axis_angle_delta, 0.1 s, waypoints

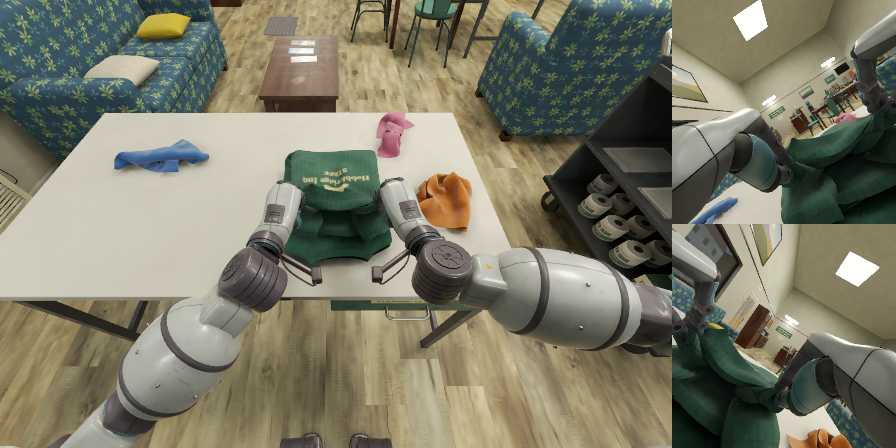R 606 -111 922, 65 12 -75, 74 13 66, 0, tips 21 47 154, 30 65 156, 6 64 155. L 597 94 924, 65 -5 -75, -75 5 -66, 0, tips 21 -47 154, 31 -64 155, 6 -62 154. Base. Head 0 55. Camera 193 0 1421, 57 0 -82, 0 -100 0

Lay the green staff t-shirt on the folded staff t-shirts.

right position: -2.0 0.0 -1.8; rotation: 0.24 -0.97 0.04 2.5; thumb: 0.2 2.0 -0.7; index: -0.1 -1.3 -0.5; middle: 0.0 -0.5 -0.3
left position: -2.0 0.0 -2.0; rotation: 0.02 -1.00 -0.01 2.9; gripper: 0.0; thumb: 0.2 -1.9 -0.7; index: -0.2 1.5 -0.6; middle: 0.0 0.4 -0.2
base: 0.1 0.0 0.0
head: 0.0 -0.1
